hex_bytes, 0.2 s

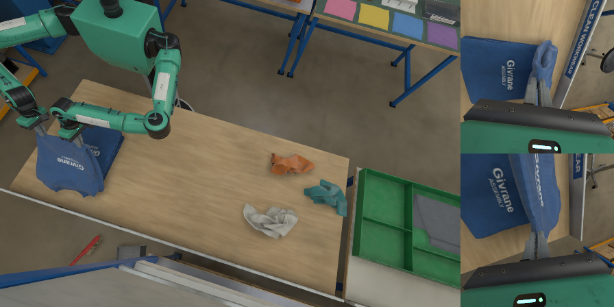R -803 1054 501, -9 94 -32, -27 -33 -90, 4. L -622 1051 449, -9 94 -32, -26 -34 -90, 4. Base. Camera 2123, 7 93 37, 100 -8 0

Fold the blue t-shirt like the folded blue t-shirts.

7FD6E28567BF803808FFF8016E38637B98047FFFFF800800800
